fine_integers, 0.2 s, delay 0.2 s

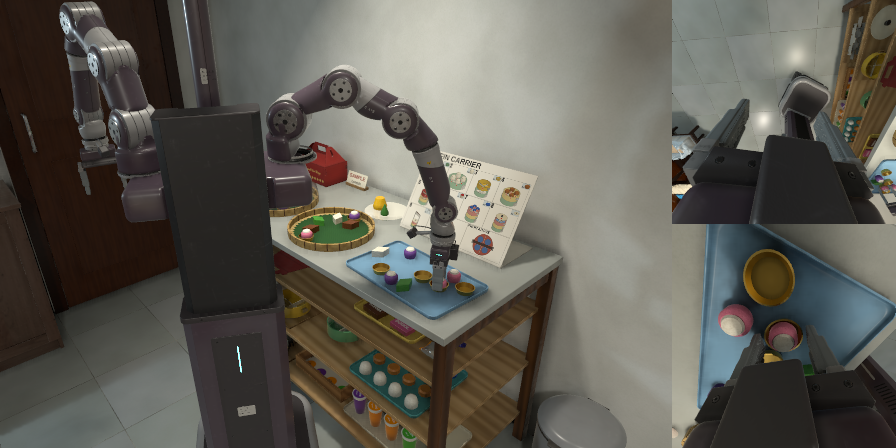R -66 -575 33, 0 1 -100, -87 49 0, 61. L 313 364 270, 0 0 -100, 27 -96 0, 94. Base. Camera -1199 -86 790, 89 -15 -43, -18 -98 -3
-6638,-57476,3278,-15813,27128,79,6065,31255,36352,26969,31109,4235,-65,9400,0,0,0

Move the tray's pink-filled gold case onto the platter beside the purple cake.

-6557,-57329,2323,-15808,27131,80,5765,31254,36342,26977,31107,4235,-61,9400,0,1,0
